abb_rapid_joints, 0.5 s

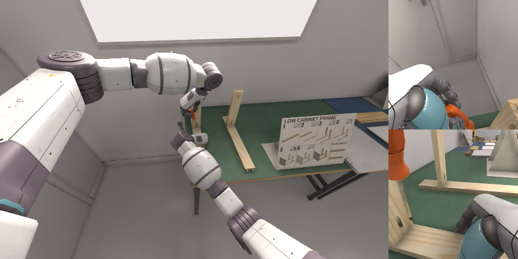R joints 32 0 -39 84 -33 -94 125, 723 -5 820, 53 10 -84, 15 -99 -1, 34, tips 21 20 153, 21 94 154, 9 56 79. L joints 100 20 -101 86 -103 101 2, 738 36 1047, 32 -15 -93, 31 -91 26, 10, tips 27 -44 152, 35 -79 155, 9 -69 152. Torso joints 556. Base. Head 2 46. Camera 125 2 1538, 70 3 -72, 4 -100 0
T_ROB_R: MoveAbsJ [32.5,-0.4,-38.6,84.1,-33.1,-94.3,124.9], vmax, fine, tool0;
T_ROB_R: g_MoveTo 34.1;
T_ROB_R: Set_thumb [20.8,20.2,153.1];
T_ROB_R: Set_index [21.4,93.9,154.5];
T_ROB_R: Set_middle [8.7,55.5,78.9];
T_ROB_L: MoveAbsJ [100.0,19.6,-101.2,86.1,-102.7,100.6,1.9], vmax, fine, tool0;
T_ROB_L: g_MoveTo 9.7;
T_ROB_L: Set_thumb [27.3,-43.8,151.7];
T_ROB_L: Set_index [34.8,-79.2,155.3];
T_ROB_L: Set_middle [8.6,-68.7,152.1];
Set_torso [556.3];
Set_base [0.0,0.0,0.0];
Set_head [2.1,45.9];

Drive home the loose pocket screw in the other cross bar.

T_ROB_R: MoveAbsJ [32.4,-0.4,-38.7,84.2,-33.1,-94.4,124.9], vmax, fine, tool0;
T_ROB_R: g_MoveTo 18.9;
T_ROB_R: Set_thumb [22.9,49.2,147.2];
T_ROB_R: Set_index [25.9,65.0,148.3];
T_ROB_R: Set_middle [8.7,55.6,78.9];
T_ROB_L: MoveAbsJ [92.2,24.1,-86.2,73.9,-78.4,94.1,40.3], vmax, fine, tool0;
T_ROB_L: g_MoveTo 0.0;
T_ROB_L: Set_thumb [23.4,-67.8,141.7];
T_ROB_L: Set_index [31.1,-61.1,149.3];
T_ROB_L: Set_middle [8.5,-61.4,149.1];
Set_base [0.0,0.1,0.0];
